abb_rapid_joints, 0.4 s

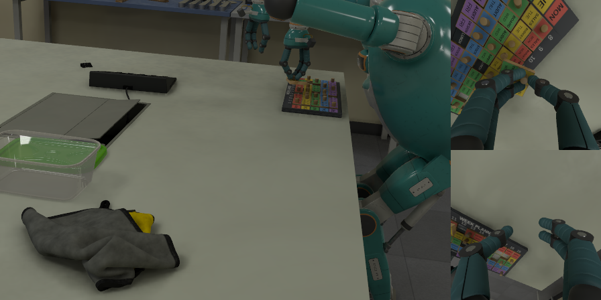R joints 114 65 -64 103 98 -99 117, 514 -161 132, -1 0 -100, 62 -79 -1, 40, tips 0 -29 146, 12 28 147, -12 28 147. L joints 127 45 -79 120 -81 85 140, 373 4 86, 0 1 -100, 79 61 1, 2, tips 0 11 145, 12 -8 146, -12 -8 147. Torso joints 332. Base. Camera 290 1902 539, 14 -92 -36, -98 -17 7
T_ROB_R: MoveAbsJ [113.8,65.2,-63.8,103.1,98.2,-98.8,116.8], vmax, fine, tool0;
T_ROB_R: g_MoveTo 39.6;
T_ROB_R: Set_thumb [0.0,-28.9,145.8];
T_ROB_R: Set_index [11.5,27.8,146.6];
T_ROB_R: Set_middle [-11.5,27.9,146.5];
T_ROB_L: MoveAbsJ [126.6,44.7,-79.1,120.3,-80.9,85.2,140.4], vmax, fine, tool0;
T_ROB_L: g_MoveTo 2.1;
T_ROB_L: Set_thumb [0.0,11.0,145.4];
T_ROB_L: Set_index [11.5,-8.5,146.5];
T_ROB_L: Set_middle [-11.5,-8.1,146.6];
Set_torso [331.6];
Set_base [0.0,0.0,0.0];

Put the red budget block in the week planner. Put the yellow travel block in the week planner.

T_ROB_R: MoveAbsJ [114.6,66.2,-63.7,92.4,97.3,-101.0,116.9], vmax, fine, tool0;
T_ROB_R: Set_thumb [0.0,-29.0,145.8];
T_ROB_R: Set_index [11.5,27.9,146.5];
T_ROB_R: Set_middle [-11.5,28.0,146.5];
T_ROB_L: MoveAbsJ [129.8,22.5,-78.7,104.3,-82.5,85.3,135.3], vmax, fine, tool0;
T_ROB_L: g_MoveTo 0.0;
T_ROB_L: Set_thumb [0.0,8.7,144.6];
T_ROB_L: Set_index [11.5,-7.1,146.5];
T_ROB_L: Set_middle [-11.5,-6.6,146.1];
Set_base [0.0,-0.1,0.0];
